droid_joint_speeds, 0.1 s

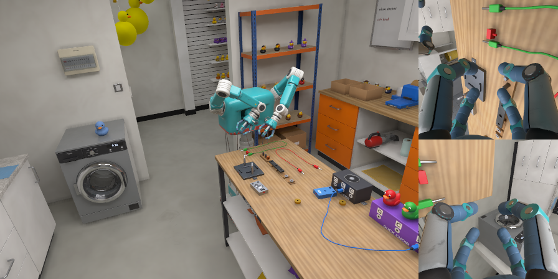R joints 130 37 -111 118 118 -98 -138, 334 -210 168, 0 -71 -71, -71 -50 49, 40, tips 0 -27 123, 27 0 123, 0 27 123, -27 0 123. L joints 133 30 -128 106 -138 -17 -60, 406 -75 132, 1 -70 -71, -71 49 -51, 39, tips 0 27 123, 27 0 123, 0 -26 123, -27 0 123. Torso joints 418. Base. Camera 1867 -957 927, -86 28 -43, 35 93 -9

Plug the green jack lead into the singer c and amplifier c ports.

[-0.11, 0.25, -0.20, 0.26, -0.23, 0.14, 0.09, 0.68, 0.000, 0.000, 0.000, 0.000, 0.000, 0.000, 0.000, 0.000, 0.000, 0.000, 0.000, 0.000, -0.41, -0.46, 0.19, -0.36, 0.03, 0.24, -0.10, 0.69, 0.000, 0.000, 0.000, 0.000, 0.000, 0.000, 0.000, 0.000, 0.000, 0.000, 0.000, 0.000, 0.001, 0.000, 0.000, 0.00]
